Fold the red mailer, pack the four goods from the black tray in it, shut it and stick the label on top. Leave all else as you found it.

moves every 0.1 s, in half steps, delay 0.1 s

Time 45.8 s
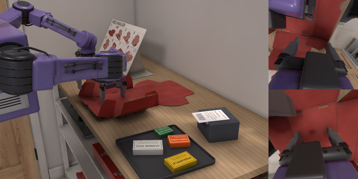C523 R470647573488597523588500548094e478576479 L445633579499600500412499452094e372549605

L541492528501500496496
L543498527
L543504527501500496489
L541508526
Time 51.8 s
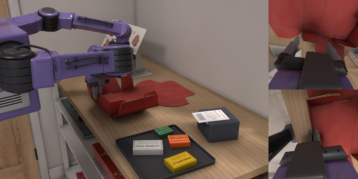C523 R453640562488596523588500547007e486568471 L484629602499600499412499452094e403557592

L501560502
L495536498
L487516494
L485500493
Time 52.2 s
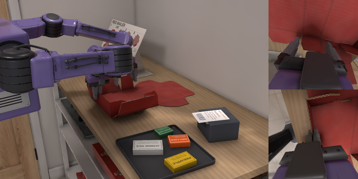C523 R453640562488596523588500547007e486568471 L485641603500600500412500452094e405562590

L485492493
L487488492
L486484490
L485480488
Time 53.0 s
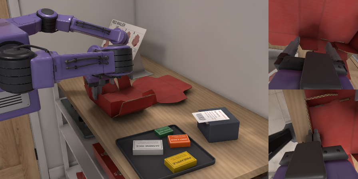C523 R453640561487596523587501549007e486568471 L480635599501600500412501452094e399557595

L468484479
L463490479499500503500
L464490483499500503496
L466492482
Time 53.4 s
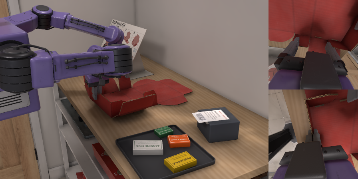C523 R453640561487596523587500549007e485568471 L474632596501600501412501452094e393553598

L468494481498500501490
L468500481
L470504485500500500490
L474508486
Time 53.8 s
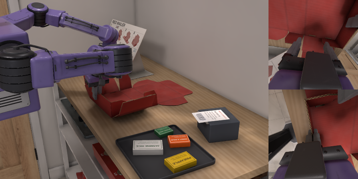C523 R453640561487596523587500549007e485568471 L468631592501600500412501452080e388551600

L478512486501500502496
L482514491
L485514494498500501492e489510506
L490514495
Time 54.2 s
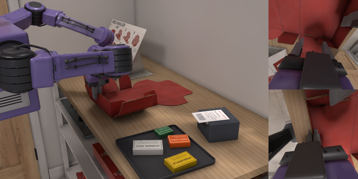C523 R453640561487596523587500549007e486568471 L464632590501600501412501452065e385550601

L492516496498500501492
L493518498
L496518501
hold
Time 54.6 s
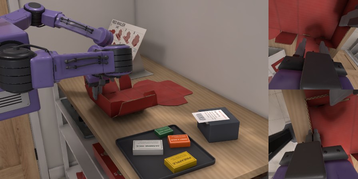C523 R453640562487596523588501548007e486568471 L462633589500600500413500452048e384551602

R500506500
hold
hold
R500508500 L501484504502502499540
L510458509502502499540
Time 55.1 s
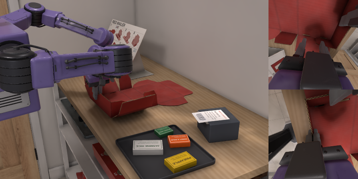C523 R453640562487596523588501548007e485568471 L462633589500600500413500452049e384551602

L539454527500500500532
L574468549e554508477
L597490562e579526465
L600508563e586538456
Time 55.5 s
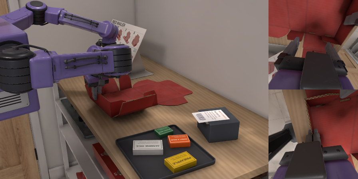C523 R453640561487597523587500549007e485568471 L470626595499600500412500452094e388549600

L576540548e572544458
L548570530501500497500e555554469
L522582514
L509570508
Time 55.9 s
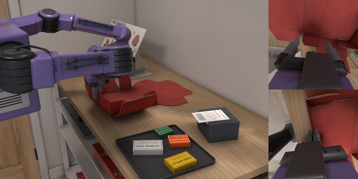C523 R453640562487597523587500549007e485568471 L483634603499600500412499452094e402557593

L501544502
L501520502
hold
hold
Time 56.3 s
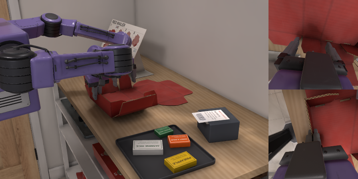C523 R453640562487597523587500549007e485568471 L483641603500600500412500452094e404562591

hold
hold
L502500499
L499498498
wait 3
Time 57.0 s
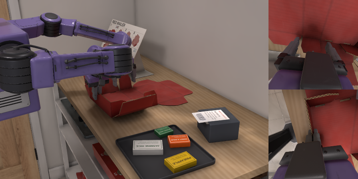C523 R453640562487597523587500549007e485568471 L483641603500600500413500452094e404562591

L492502496
L484502491
L482498489500498500500
L484494491
L486490490
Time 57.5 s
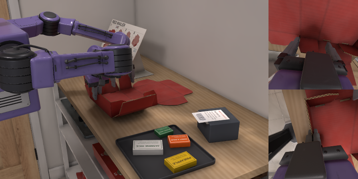C523 R453640562487597523587500549007e485568471 L481641602501600500413501451094e401560593

L484486491
L483480489
L480478486
L475478483
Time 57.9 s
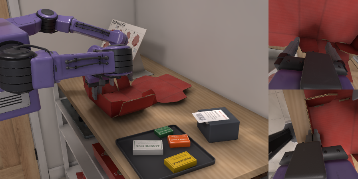C523 R453640561486596523587501549007e486569471 L479637600501600501413502451094e398557595

L471480483
L468482481e474490515
L466486480e471488514
L463490479e473490514
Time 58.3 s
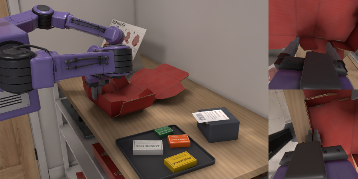C523 R452640561486596523587501550007e485569471 L475633598502600501413503451094e394553598

L464494481
L474500486
L485506493
hold
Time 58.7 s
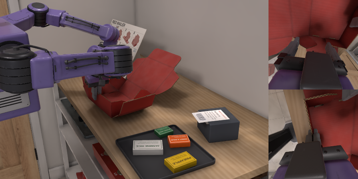C523 R452640561486596523587501550007e486569471 L470630595502600502413503451094e389551600

hold
L483508493498500505496
L472508486498500505486
L464510481
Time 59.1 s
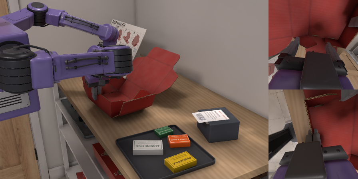C523 R452640561486596523587501550007e486569471 L469629594502600502413503451091e388550600

L464516483495500504489
L470520485
L473522488495500504496
L478524491498500505500
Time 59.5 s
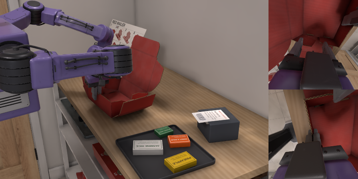C523 R452640561486596523587501550007e486569471 L463629591502600501413503451070e383549602

L483524493498500505491
L490524497
L496522499497500503492
L498522501
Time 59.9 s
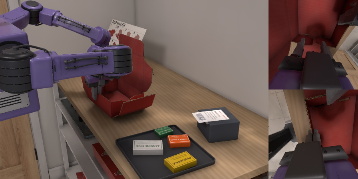C523 R452640561487596523587500549007e485569471 L460631589501600501413502451057e382549602

L498522501
L499522503
hold
hold
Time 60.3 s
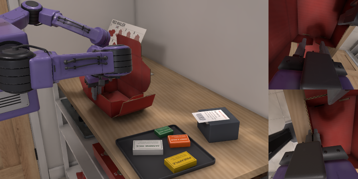C523 R452640561487596523587500549007e485569471 L460632589502600502413502451049e382549602

hold
R508508504500504500490 L500522500497512503500e501516502
R508508504500504500525 L501522497497524503500e503518501
L503522497497522503500e503516501
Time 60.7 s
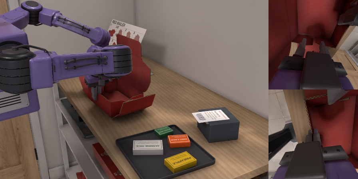C523 R452640561487596523587500549007e485569471 L460632589502600502412502452048e382549603

Le506512500
hold
R505496502 L503522501497502503500
R507470496
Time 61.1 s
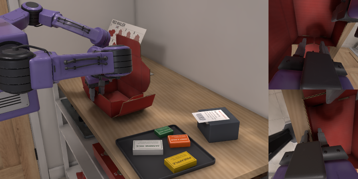C523 R453641561487596523588500548032e486569471 L460632588501600502408502460048e382550603

R514436487500502500500e516468480
R526402472499508498500e526446464
R536386458497518499505e529428448
R549390445496540495500e526410440
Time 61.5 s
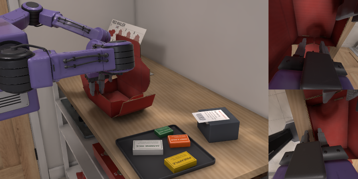C523 R454631558488596524588499547032e488564468 L460632588501600501408502461048e382550603

R560406435495558491504e518404437
R572424427496572489500e514410430
R583440423498576488504e510426425 L501522504
R587460428506576492500
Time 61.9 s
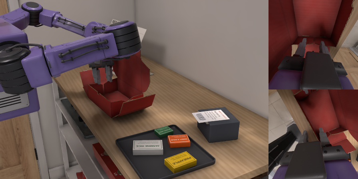C523 R464612547501597524598495517041e492547456 L460632588501600501408502461048e382550603

R588480436513574494505
R589494440520574495500e509480415
R593500438521574495504
R596504435521574495500
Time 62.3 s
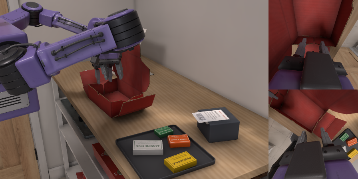C523 R479606534517595527595491470050e494539440 L460632588501600501408502461048e382550603

R596504435521572495505e499496424
R589506438521572495500e498502433
R585510439521570495500e496506440
R582524430515552495500e496518432
